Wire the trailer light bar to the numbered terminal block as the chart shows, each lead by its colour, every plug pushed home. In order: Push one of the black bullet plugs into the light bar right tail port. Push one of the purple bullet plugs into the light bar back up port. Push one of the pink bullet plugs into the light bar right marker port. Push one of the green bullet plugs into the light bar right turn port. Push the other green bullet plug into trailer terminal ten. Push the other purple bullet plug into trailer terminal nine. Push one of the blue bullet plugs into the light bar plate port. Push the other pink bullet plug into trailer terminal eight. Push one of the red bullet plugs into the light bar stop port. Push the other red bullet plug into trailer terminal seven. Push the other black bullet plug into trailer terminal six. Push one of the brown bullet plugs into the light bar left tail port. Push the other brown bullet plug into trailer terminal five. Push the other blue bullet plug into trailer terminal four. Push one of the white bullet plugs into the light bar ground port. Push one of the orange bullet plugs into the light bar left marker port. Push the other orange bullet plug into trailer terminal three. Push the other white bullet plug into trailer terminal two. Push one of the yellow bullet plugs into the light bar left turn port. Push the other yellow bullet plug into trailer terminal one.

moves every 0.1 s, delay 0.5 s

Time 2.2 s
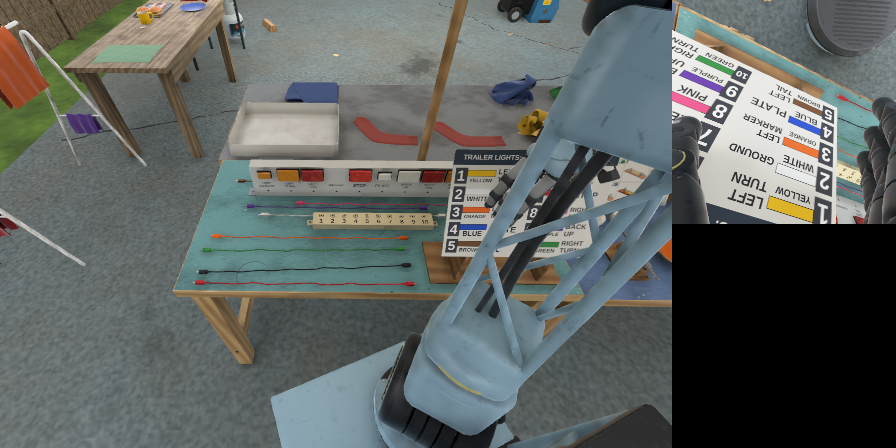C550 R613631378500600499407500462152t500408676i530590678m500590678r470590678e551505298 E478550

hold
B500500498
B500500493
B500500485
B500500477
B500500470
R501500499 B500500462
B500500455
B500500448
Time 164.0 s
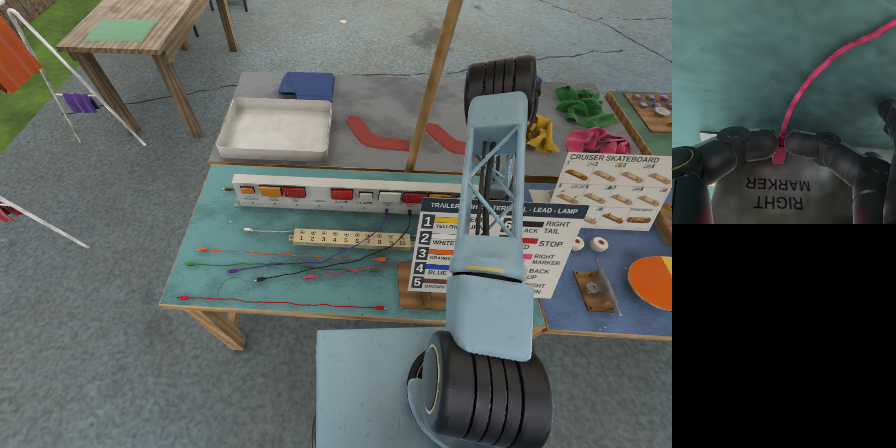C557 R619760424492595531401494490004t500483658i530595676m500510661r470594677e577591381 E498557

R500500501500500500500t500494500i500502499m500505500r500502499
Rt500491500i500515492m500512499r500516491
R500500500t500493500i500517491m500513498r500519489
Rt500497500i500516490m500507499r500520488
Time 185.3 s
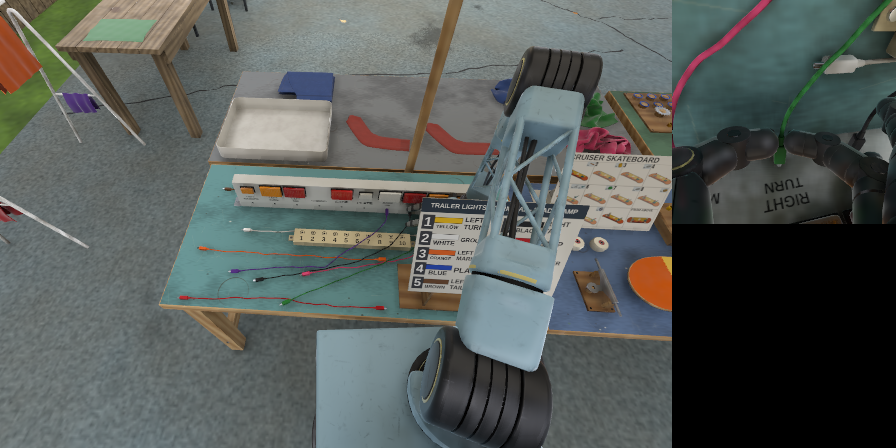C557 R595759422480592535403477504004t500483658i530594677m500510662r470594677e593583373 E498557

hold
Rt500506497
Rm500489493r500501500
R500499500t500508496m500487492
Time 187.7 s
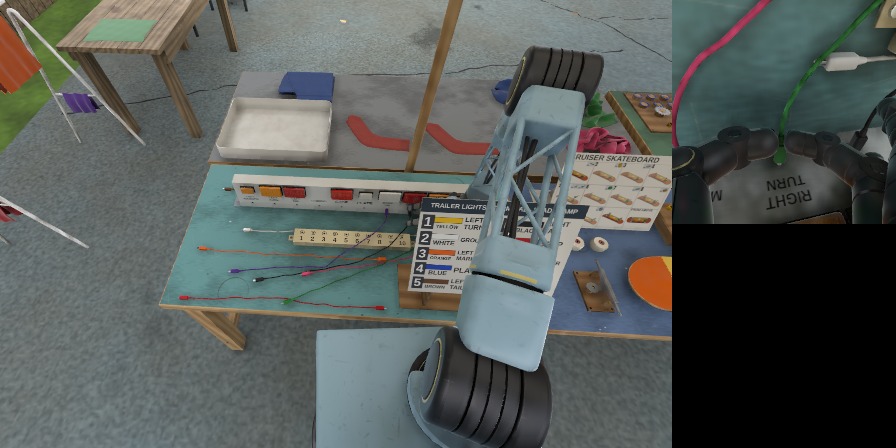C557 R596758422480592534403478504004t500483659i530595677m500510662r470595676e593583373 E498557

R500501507502494500500
R500502507502492500500
R500502506502491500500
R500502504
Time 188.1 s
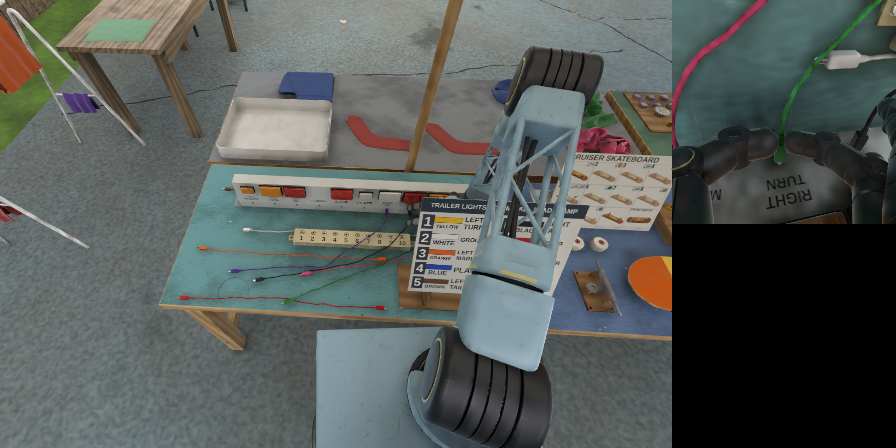C557 R596758423480592534403478504004t500483659i530595677m500510662r470595676e593583374 E498557

R499501505500497500500
R498501506500499500500
hold
hold
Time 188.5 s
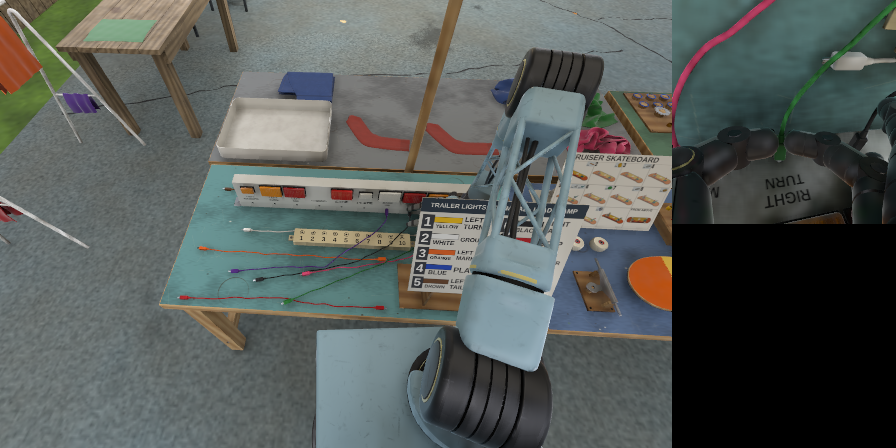C557 R596758424478591535402478497004t500483659i530595677m500510662r470595676e594584374 E498557

R499500498
R498500495
R498501491
R498501489
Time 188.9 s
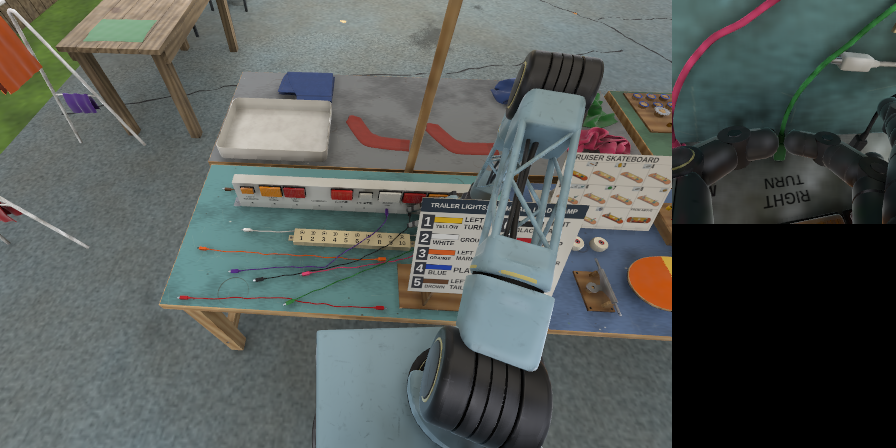C557 R596759425476591534403478491004t500483659i530595677m500510662r470595676e595585374 E498557

R499500491
Rt500510494m500484490
Rt500507496i500499500m500488493r500499500
Rt500506497m500490494
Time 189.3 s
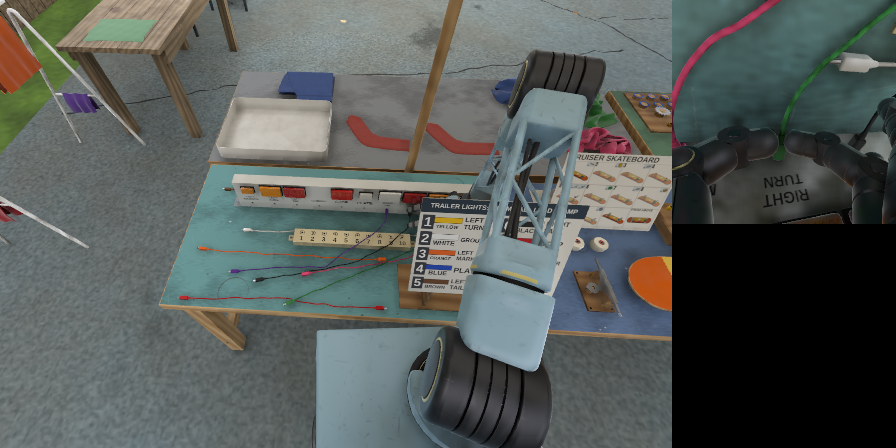C557 R596759424476591535403478491004t500483659i530595677m500510662r470595676e595584373 E498557

hold
R500498500499502499500
R500495501498507498500
R499494502498508497500
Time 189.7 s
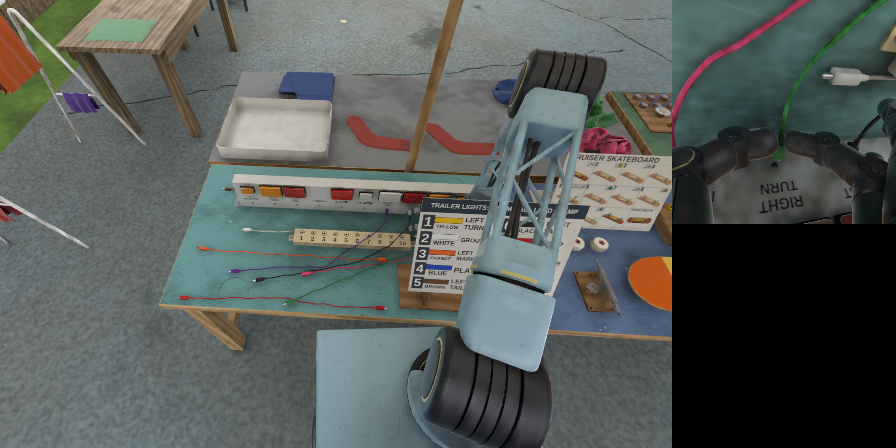C557 R596759421476591534403478491003t500483659i530595677m500510662r470595676e595584373 E498557

R499497503499505498500t500507496m500489494r500501500
R499501504m500490494
R500503505
R499502505
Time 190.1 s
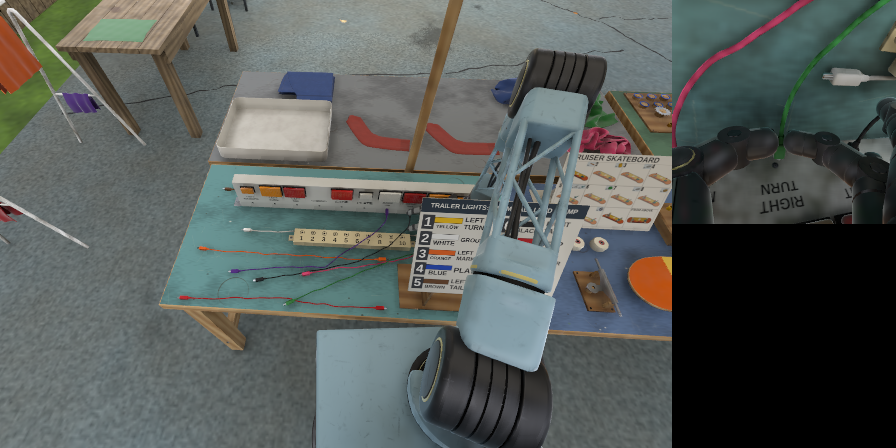C557 R596759421477591534403478492004t500483659i530594677m500510662r470594676e595584373 E498557

Rm500489493
Rt500508496i500501500m500488493
Rt500507496i500500499m500489493
Rm500490494
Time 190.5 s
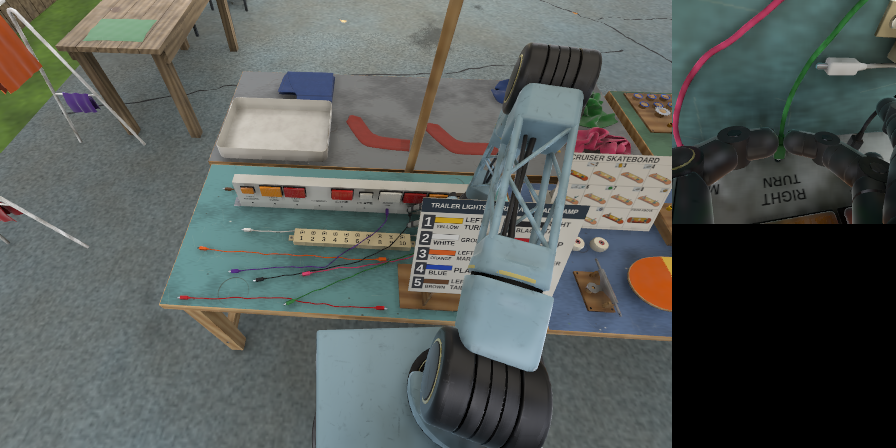C557 R596757422482592534402481500003t500483659i530594677m500510662r470595676e592582373 E498557

R500500500
R501499498500501500500
R501498496i500500501
R501497496
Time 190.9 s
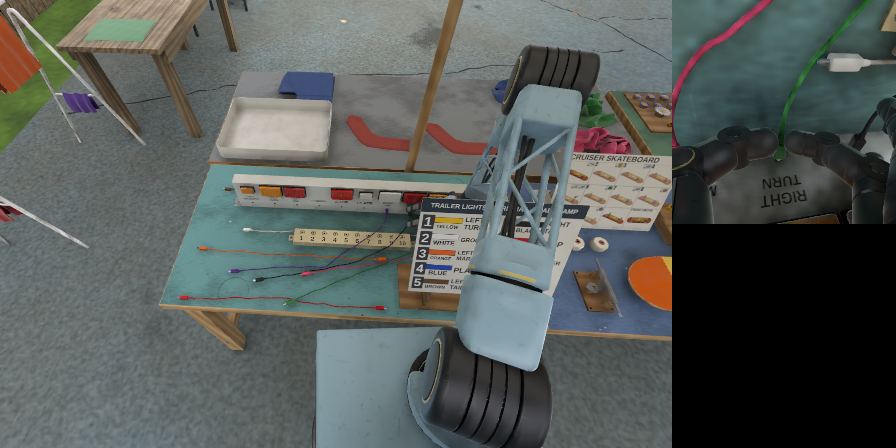C557 R595758423482592534402481499004t500483659i530595676m500510662r470595676e592582374 E498557

R500497499
R500498501
R500500502
R500501502
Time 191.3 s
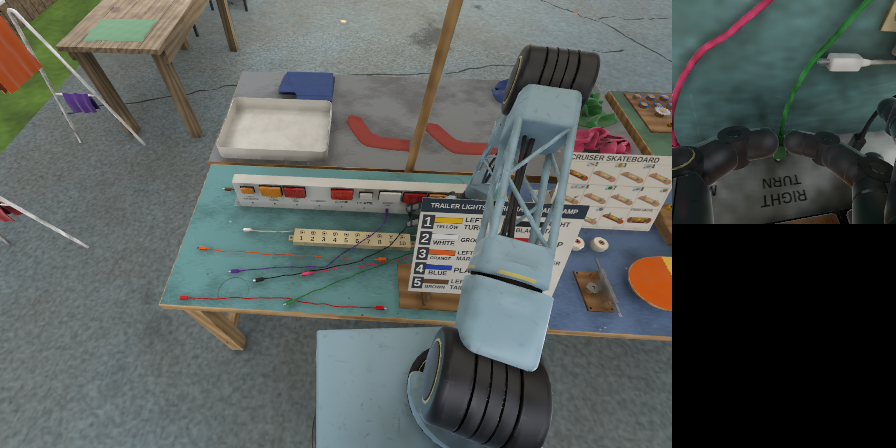C557 R595758423482592534402481500004t500483659i530594676m500510662r470595676e592582373 E498557

R500502503
hold
hold
Rm500488493
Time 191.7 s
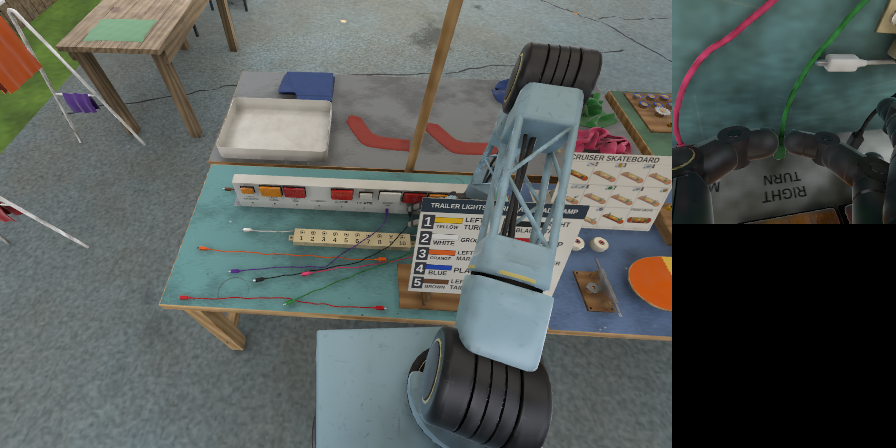C557 R596757422482592534402481500004t500483659i530594677m500510662r470595676e591581373 E498557

Rt500508495m500487492
Rt500509495m500485491
R499500502t500511494m500483490
R499500504t500512493m500482488
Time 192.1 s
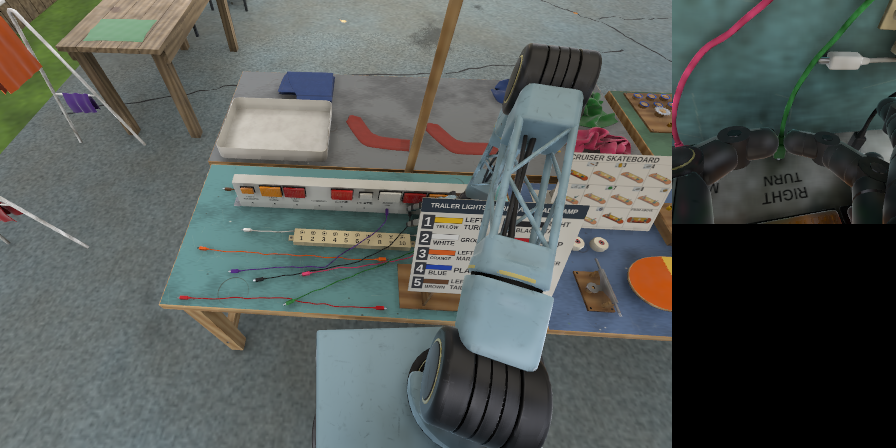C557 R596757423482592534402481500004t500483659i530594677m500510662r470595676e592582373 E498557

R499500506
R500500506
R500500506
R499500506
R499501506501498500500
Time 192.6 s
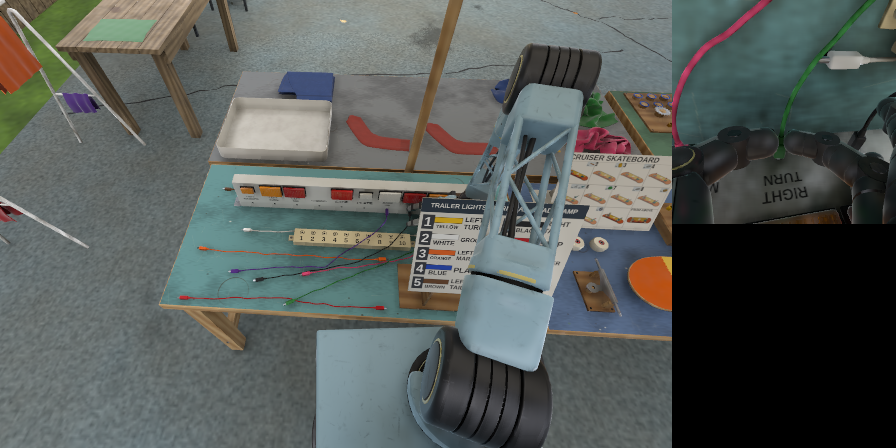C557 R595757423482592534402481500003t500483659i530594677m500510662r470595676e592582373 E498557

R499503506502493500500
R499504506501492500500
R499503506500495500500
R498502506500498500500
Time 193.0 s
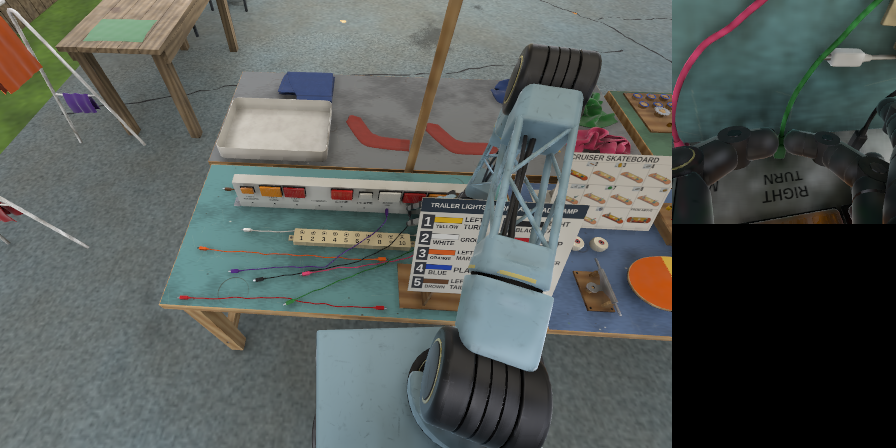C557 R596757424482592534402481500004t500483659i530595677m500510662r470595676e592582374 E498557

hold
R498502506
R498501507
hold
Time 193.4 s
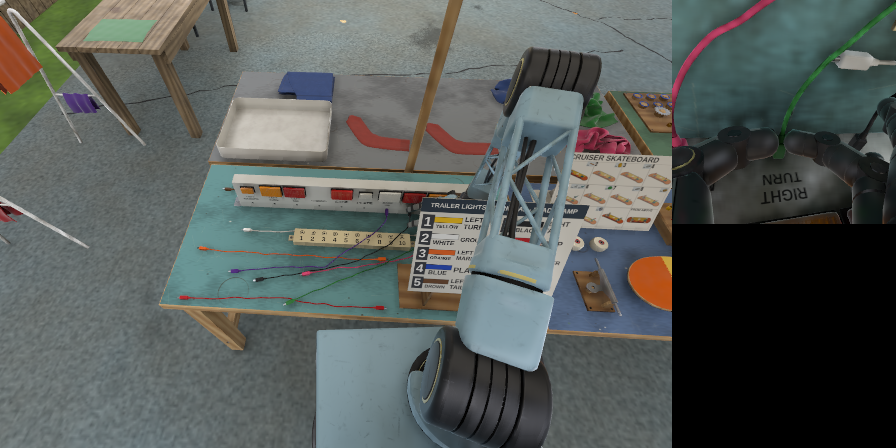C557 R596758425479592534402481492004t500483659i530595677m500510662r470595676e593583374 E498557

hold
hold
hold
R499501500500496500500t500510494i500503498m500484490r500502499
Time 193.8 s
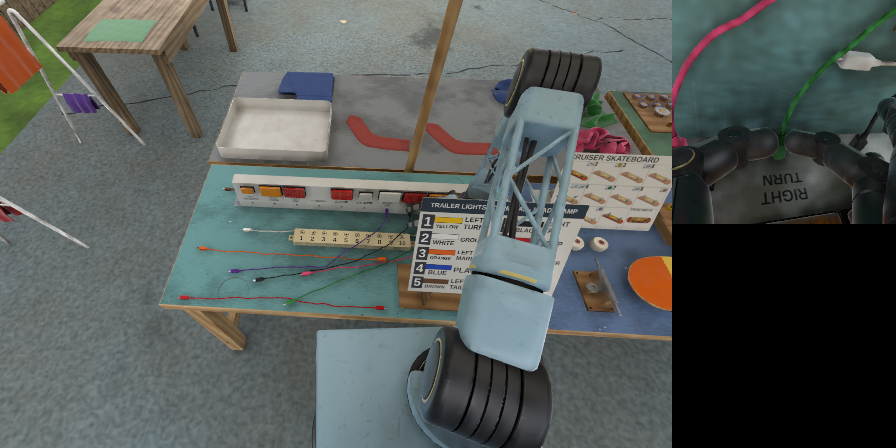C557 R596758425479592534402481491004t500483659i530595676m500510662r470595676e593584374 E498557

R498501500500493500500t500503497i500514492m500495494r500514493
Rt500496498i500524485m500507497r500521487
Rt500493499i500521487m500512498r500525483
Rt500492500i500514490m500513500r500516489
Ri500509493m500508501r500510492
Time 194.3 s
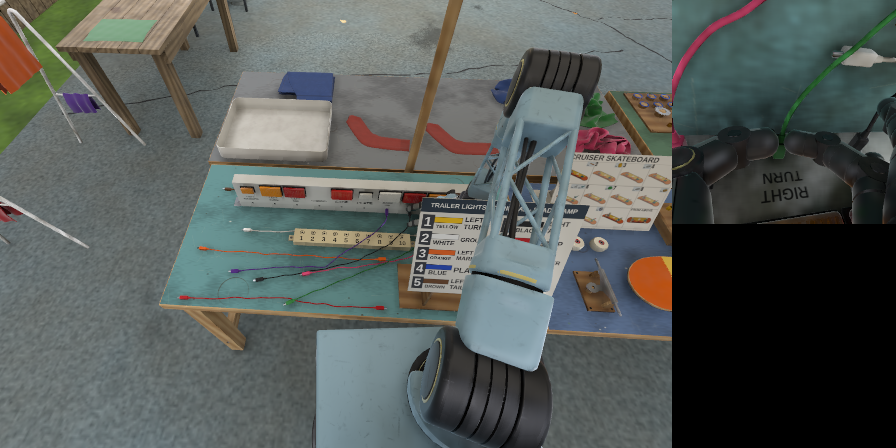C557 R596758426479592534402481491004t500483659i530595676m500510662r470595676e593584374 E498557

Rt500498500i500507495m500502500r500504496
hold
Rm500499500
R502494497
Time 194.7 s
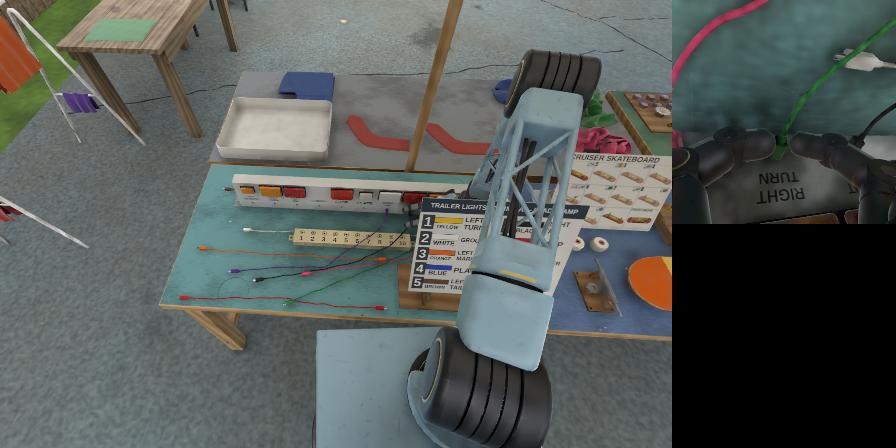C557 R596758425477591533403481485015t500479657i530617663m500518659r470618662e594584374 E498557

R505482493
R506464490i500502498
R503448489
R494440487499505501500
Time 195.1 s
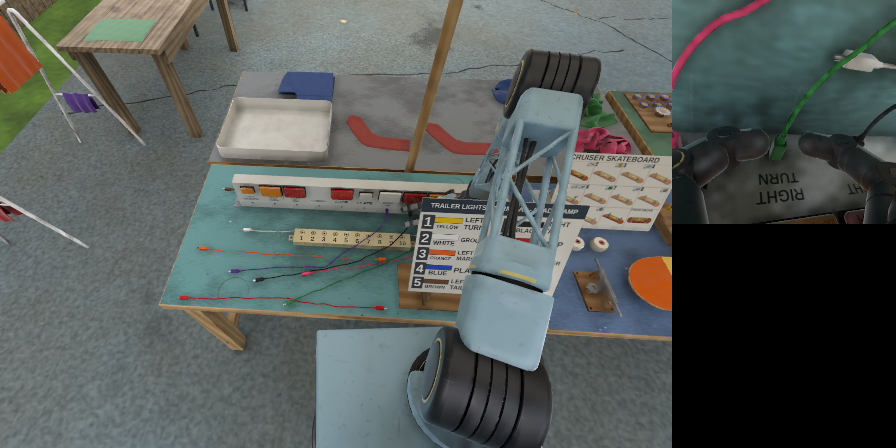C557 R596758425477591533403481485023t500475657i530624657m500522660r470624657e593584374 E498557

R483439485498514502500
R476441484497524503500
R472444483496534504500
R472447483495541505500
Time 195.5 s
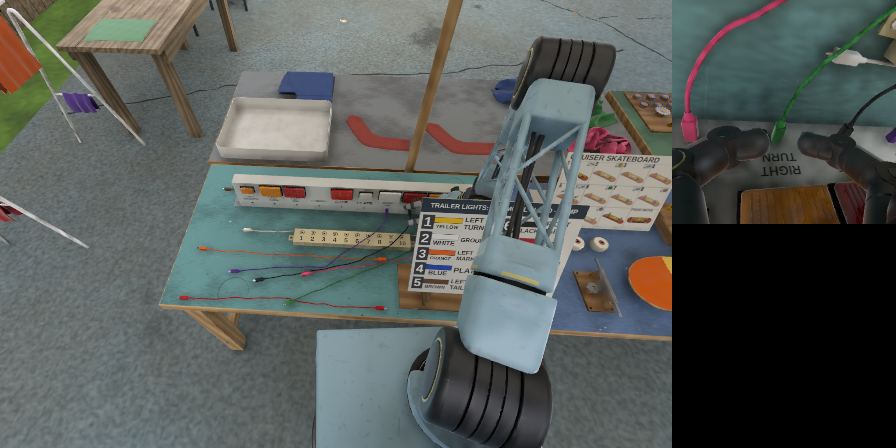C557 R597749422477591533403481485023t500476657i530623659m500522660r470624657e593578371 E498557

R475456485496540505500
R480464488497536505500
R483470490498532504500
R484471492499532504500
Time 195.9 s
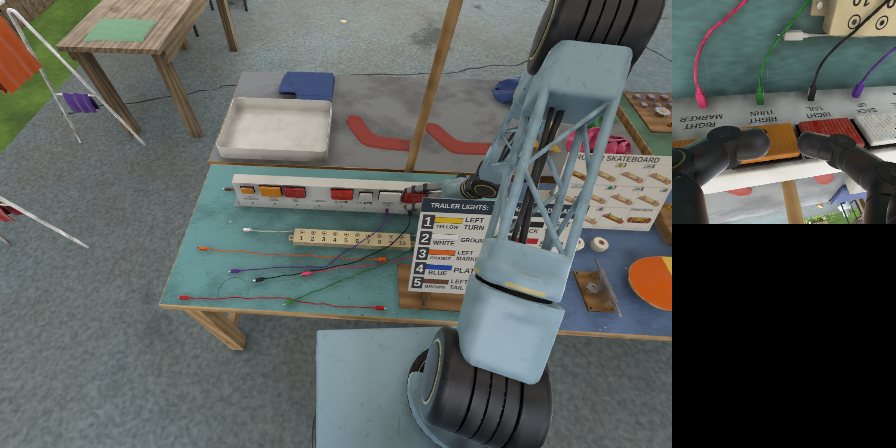C557 R591725417483592536403478508023t500476657i530623659m500522660r470624657e586555361 E498557

R482472492500532505500
R481474493500532506500
R481475493501531506500
R481476493501531506500
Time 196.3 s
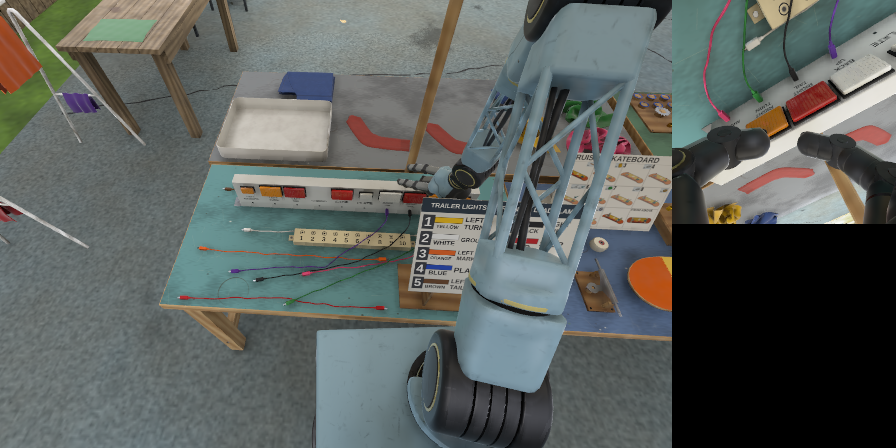C557 R583708411497593537423474558023t500476657i530623659m500522660r470624657e572537349 E498557

R478478494501531507500
R476481496501531508500
R476484498501531508500
R474485498501531508500
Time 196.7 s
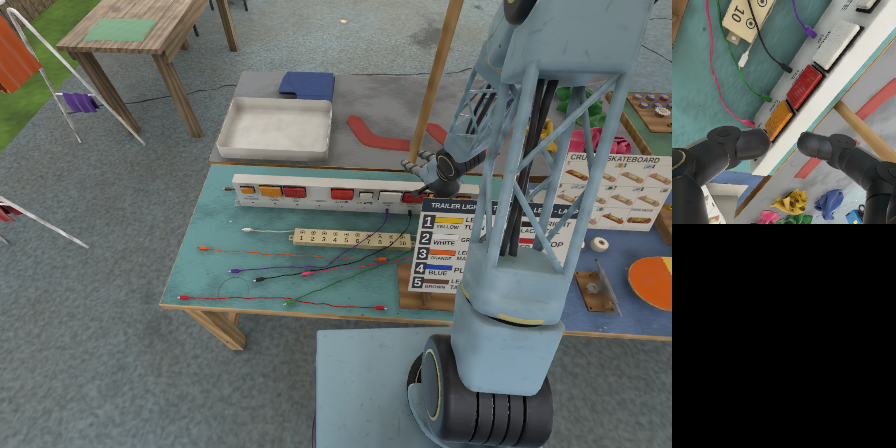C557 R576697408506593537458469585023t500476657i530623659m500522660r470624657e559527340 E498557

R472488499501531509500
R472491500501531510500
R472494501500532510500
R471495501500532510500
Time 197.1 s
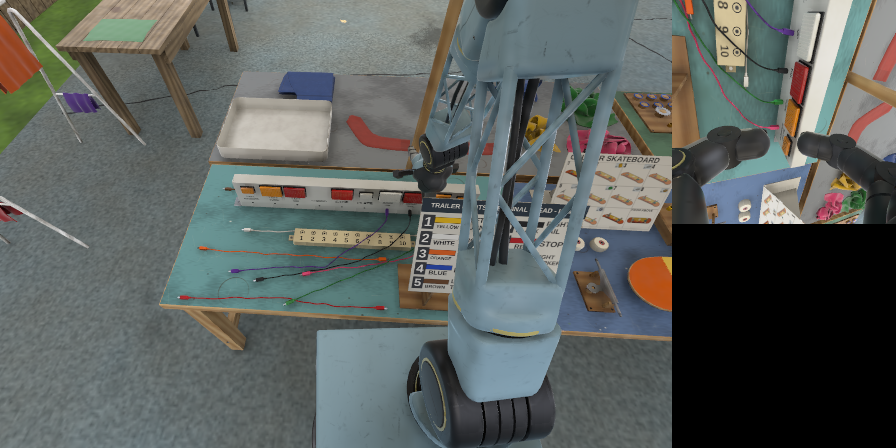C557 R568689406512593534501465594023t500476657i530623659m500522660r470624657e547521332 E498557

R470497501499532511500
R471499499498532511500
R471500499498532512500
R470500498498532512500e492502500
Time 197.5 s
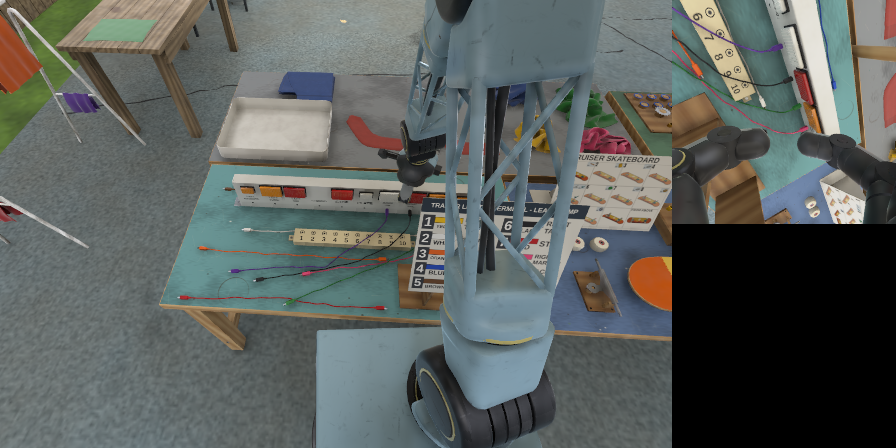C557 R557684405514594529546467583023t500476657i530623659m500522660r470624657e536519327 E498557

R471499493496533512500
R473499488494533512500
R474500485494534513500
R474500483494534513500
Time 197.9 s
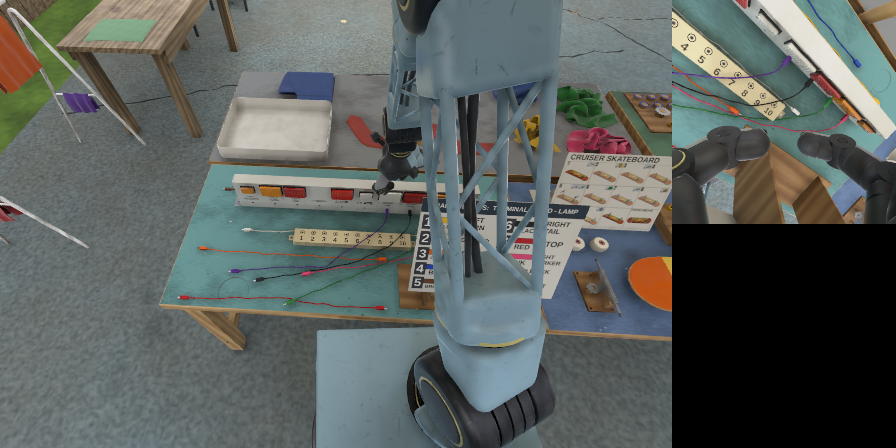C557 R545683405512597522582478553023t500476657i530623659m500522660r470624657e527520325 E498557

R478500478492534512500
R483500473490533511500
R485501470490533511500
R485502468489535511500
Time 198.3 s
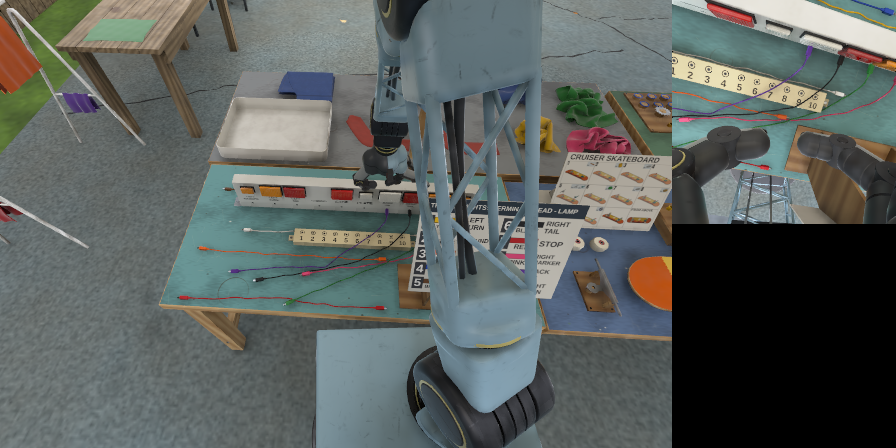C557 R533683401504599512599495510023t500476657i530623659m500522660r470624657e523521325 E498557

R481508458484541512500
R476517449478543512500
R472532450478530508500
R470544458482513503500
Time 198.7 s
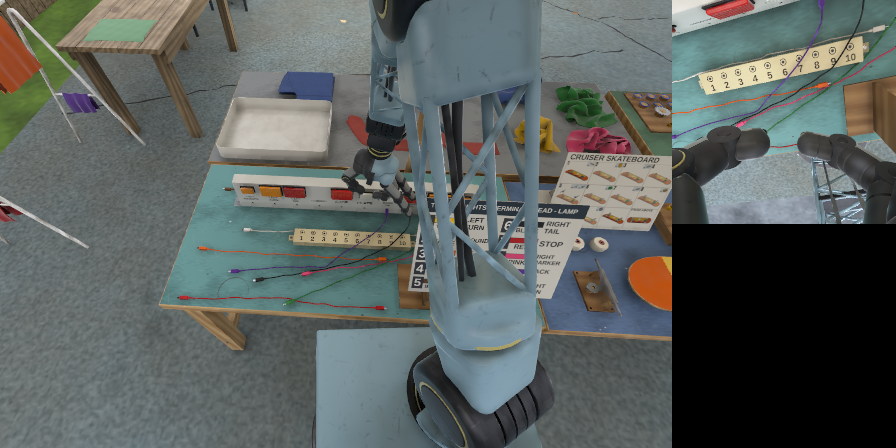C557 R525683392492600503592508462023t500476657i530623659m500522660r470624657e522520323 E498557

R469554467489502501500
R470560475
R472562479
R473563481
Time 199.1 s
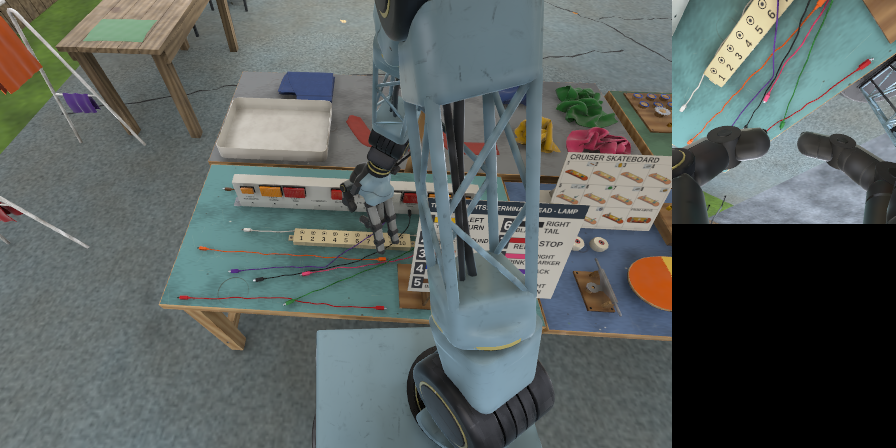C557 R515687374475596489556505417023t500476657i530623659m500522660r470624657e523520324 E498557

R472563482i500503497e490547541
R473562482e493549541
R475556483e497548537
R479547485e502542532
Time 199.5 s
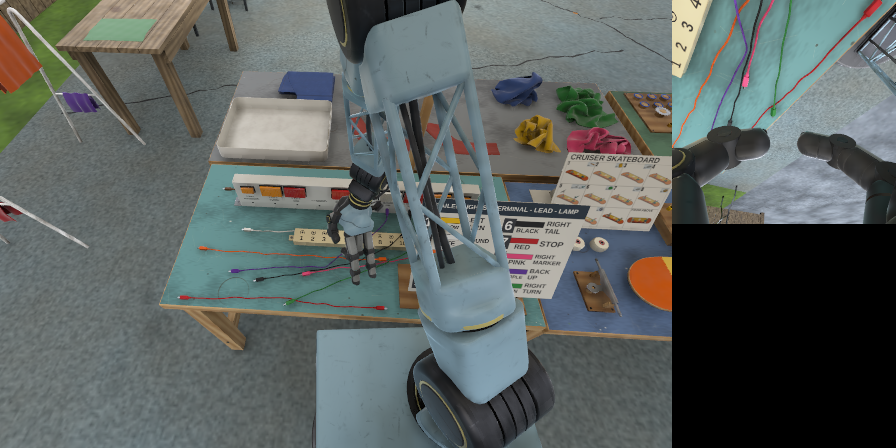C557 R503709362473594478552494415023t500476657i530623659m500522660r470624657e515533338 E498557

R488529491
R496511496
hold
hold
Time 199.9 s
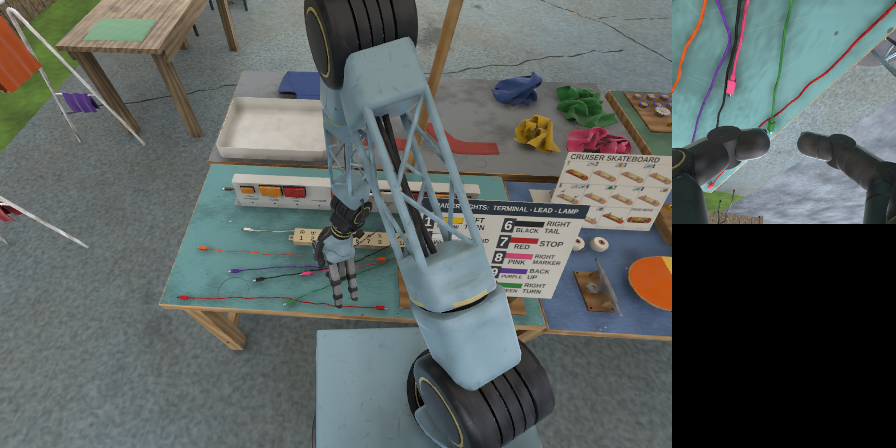C557 R492734354474594477552494415023t500476658i530622659m500522660r470624657e509552354 E498557

hold
R498517502500503500500
R497534502500506500500e508534523
R497545503500508500500e504545525
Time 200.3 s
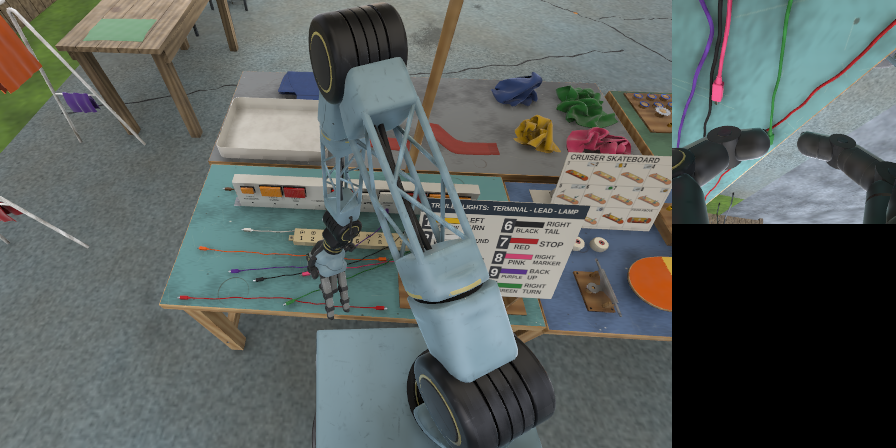C557 R488744351473594478552495415023t500476658i530622659m500522660r470624657e509564363 E498557

R496542503501507500500
R495532499501505500500
R493521497
R495510498
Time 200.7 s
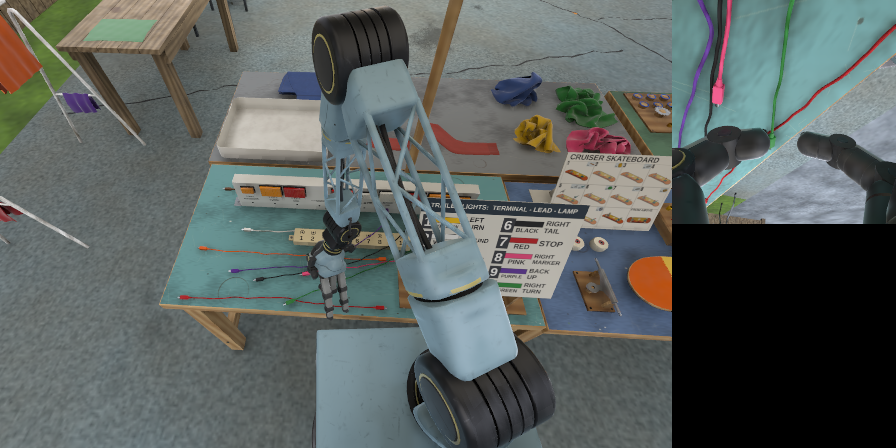C557 R487748352473594479550495414023t500476658i530622659m500522660r470624657e510565365 E498557

hold
hold
Rt500500501
R500501499
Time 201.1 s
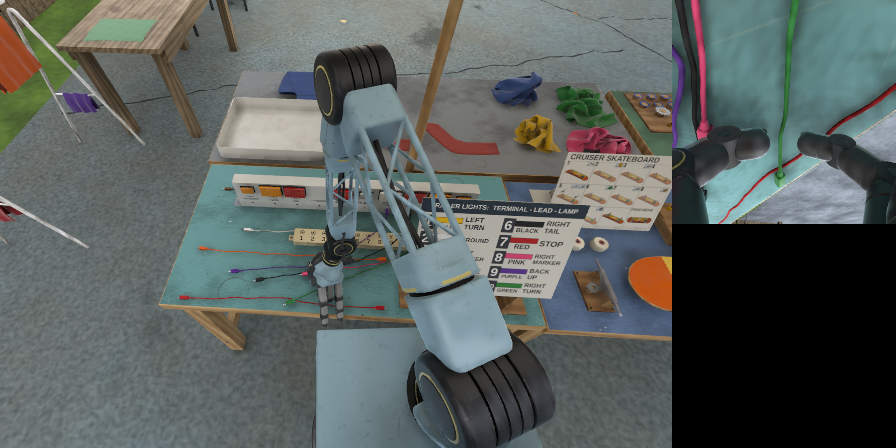C557 R485763352471594481543495410023t500476658i530622659m500522660r470624657e510581372 E498557

R499502499
Rt500499502
hold
hold
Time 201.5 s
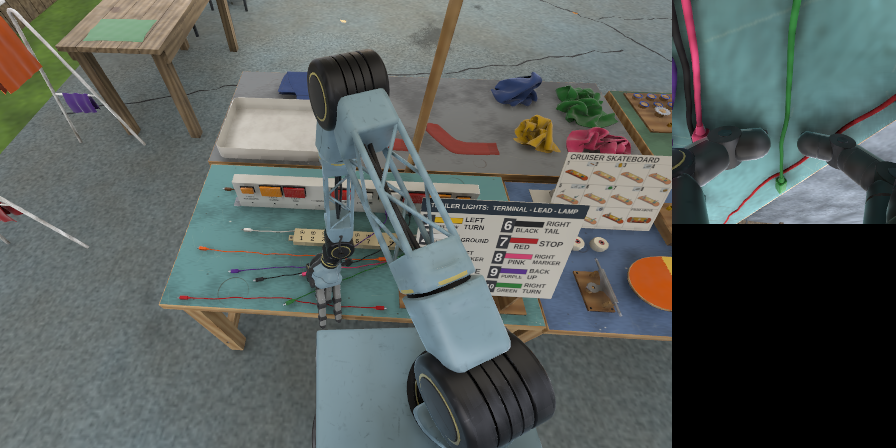C557 R484764351471594481543495410022t500476657i530622659m500522660r470624657e507584372 E498557

Rt500500502i500502498m500499501
Rt500504501m500495500
Rm500495500
Ri500503497m500495500
R500502498t500503501m500495500
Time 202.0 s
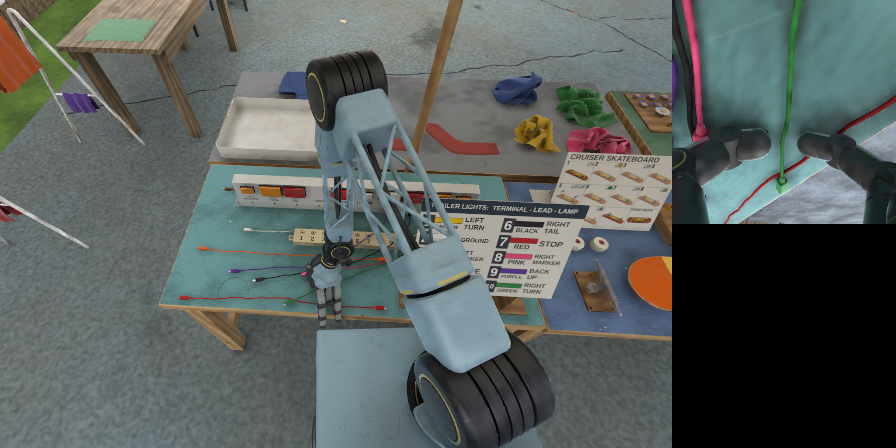C557 R484764351471594482542496410022t500477657i530622659m500522660r470624657e506584372 E498557

Rm500495500
Rt500503501m500495500
Rt500503501m500495500
R500503498t500503501m500495500
Rt500503501m500495500
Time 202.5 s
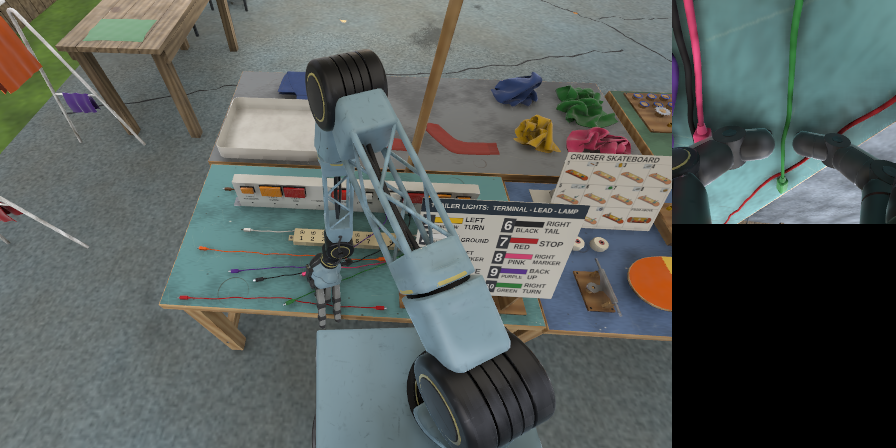C557 R484764352471594482542496410014t500480657i530621660m500517660r470624657e506584372 E498557

Rt500503501m500496500
R500502498t500503501m500495500
Rt500504501m500495500
hold
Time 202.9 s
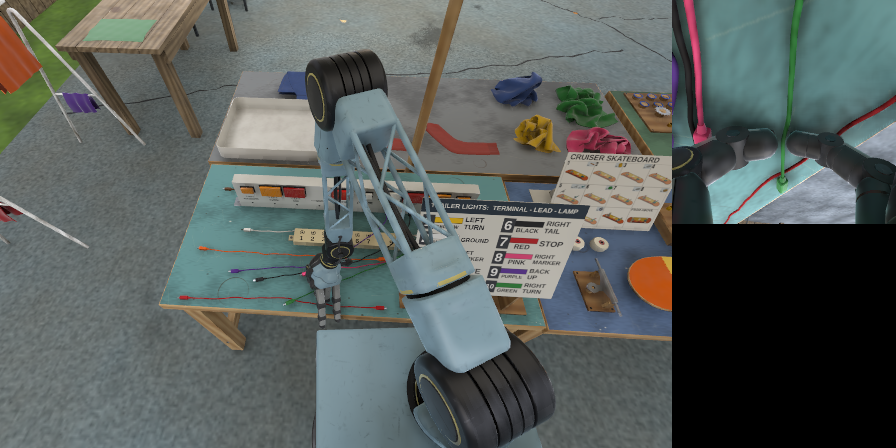C557 R484764352471594482543496410005t500483657i530621661m500512660r470624657e506584372 E498557

R500503498t500499500m500499499
Rt500502499i500502498m500495497r500499501
Rt500505498i500499501m500491495r500497503
R500502499t500506497i500495504m500489494r500494505
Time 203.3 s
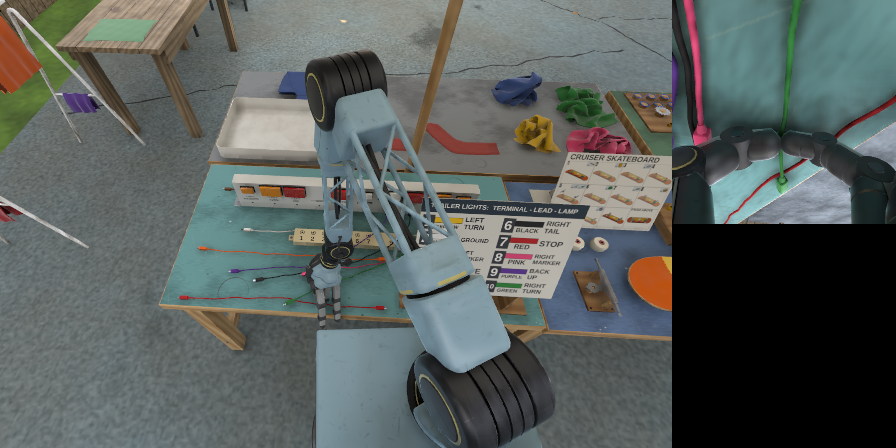C557 R484764351471594482543496410000t500486657i530621661m500507660r470624657e506584372 E498557

Ri500493506r500492506
Ri500492506r500492506
Ri500492506r500492506
Rr500492505
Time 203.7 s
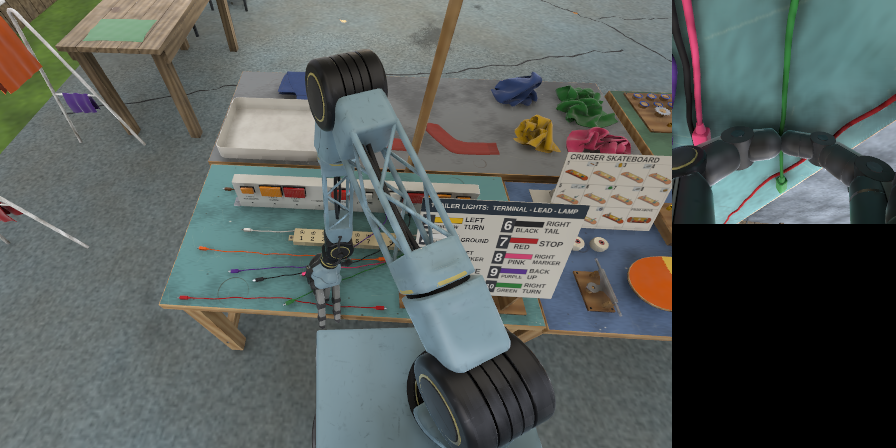C557 R484764351471594482543496410000t500486657i530620661m500506660r470624657e506584372 E498557

Rr500492505
Ri500494504r500492505
R500499500500500500500r500494504
R500492500500500501500r500494504
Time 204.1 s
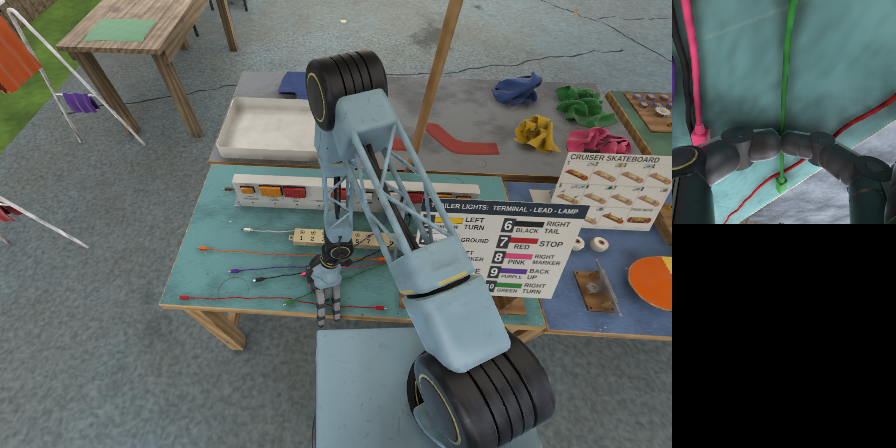C557 R484764351471594482543495410000t500486657i530616665m500505660r470617663e506584372 E498557

R501484501501499501500i500494504r500494504
R511485505501499501500t500506497i500494504r500493504
R524493509t500504498i500494503m500492495r500492504
R534501512i500496502m500494496
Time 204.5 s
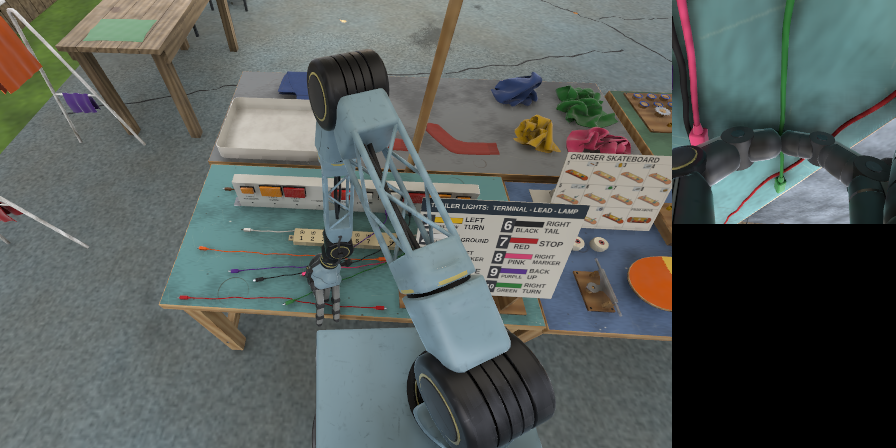C557 R484764351472594481542495410000t500486657i530614666m500505660r470607669e507584372 E498557

R536502513t500503499m500495497r500499500
R535502512i500498501r500504498
R534502512500500501500r500505498e523503508
R525509509r500504498
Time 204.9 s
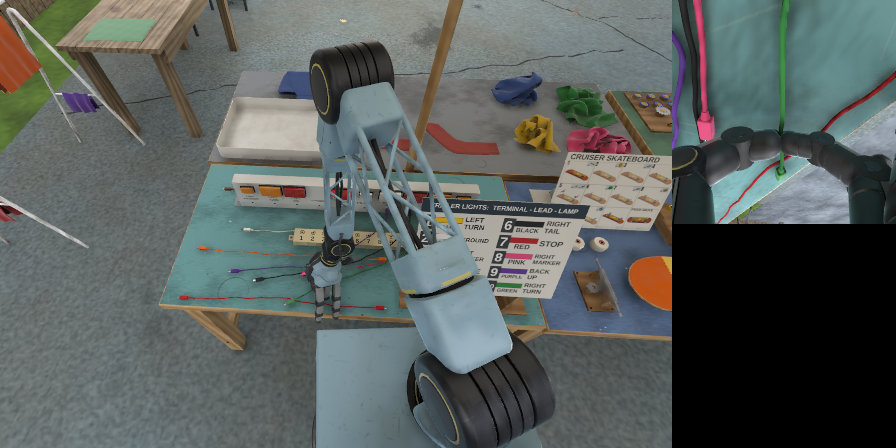C557 R485760352471594482543496410000t500486657i530608670m500505660r470600674e509579371 E498557

R511516504r500503499
R502516501t500504498m500493496r500501500
Ri500492505m500492495r500498501
Rt500505498i500492505m500491495r500496502
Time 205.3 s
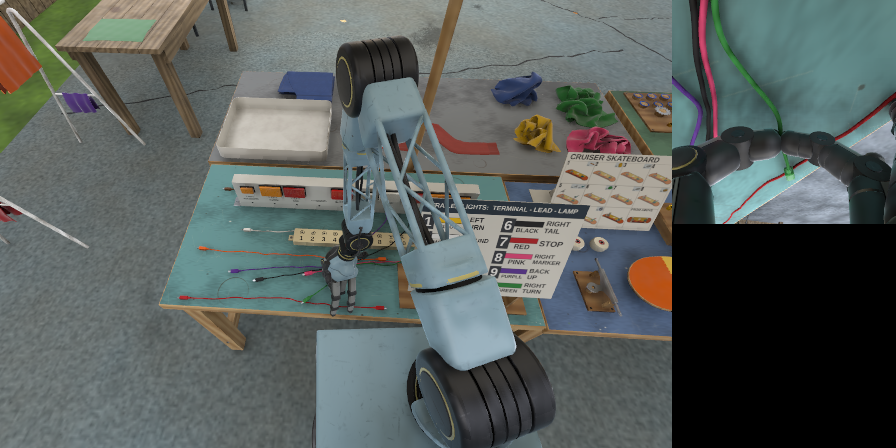C557 R498760356471594482543496410000t500486658i530603672m500506661r470596675e520580375 E498557

Rt500506497i500492505m500490494
Ri500492505r500497501
R500500500500500500500m500489493r500497501
Rt500506497i500492506e500500500
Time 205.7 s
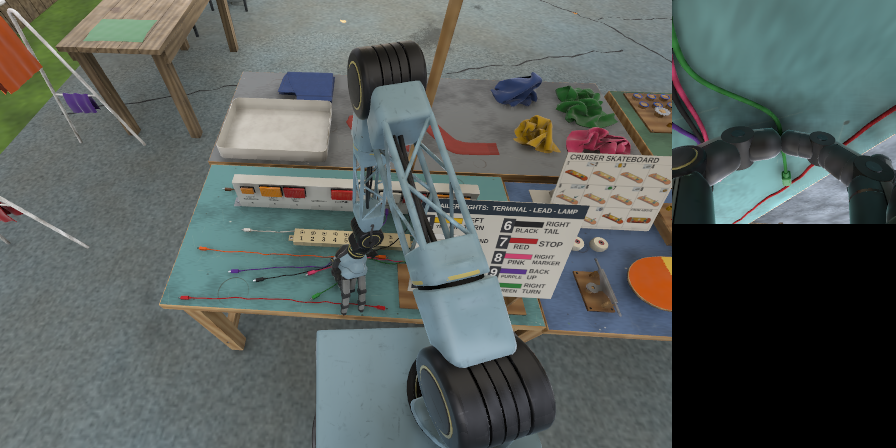C557 R505764358472594479543493410000t500486658i530612667m500506661r470601673e523583377 E498557

Ri500492505
Ri500492505
Ri500492505
Ri500492505
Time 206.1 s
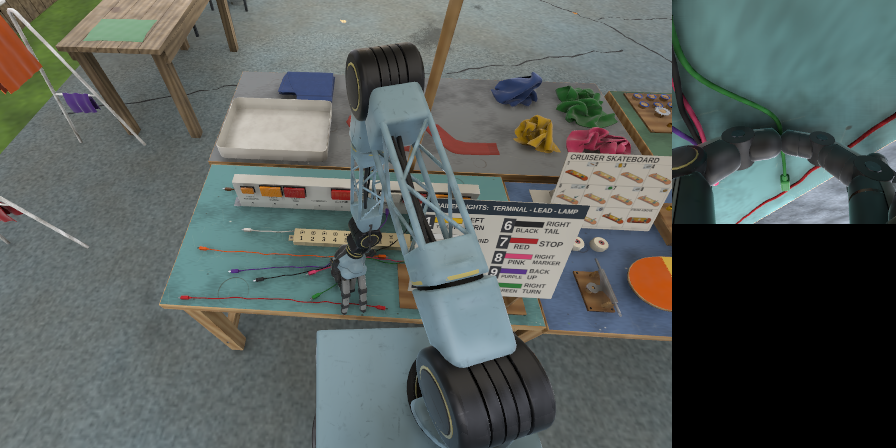C557 R505764359474594479545493411000t500486658i530617663m500505661r470597675e522583377 E498557

Ri500492505
R500500500500500500500
hold
Ri500492505
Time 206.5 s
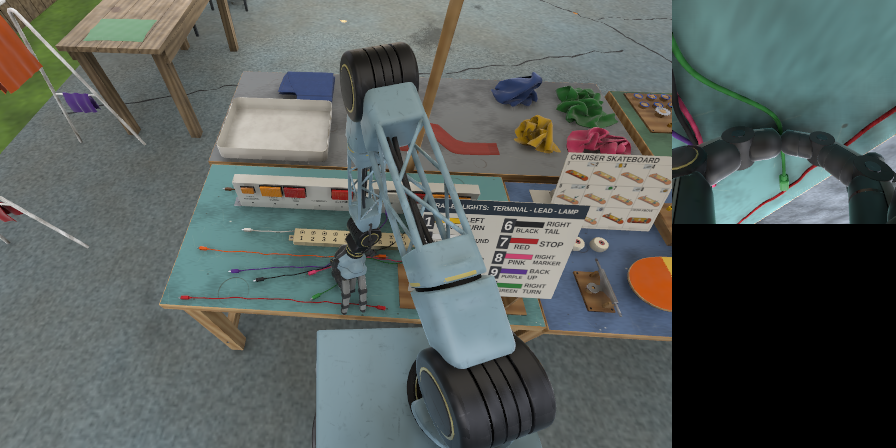C557 R505764358475594478544490411000t500486658i530612666m500505661r470595676e520583376 E498557

Ri500492505
hold
R500500500500500500500i500492505
Ri500492505
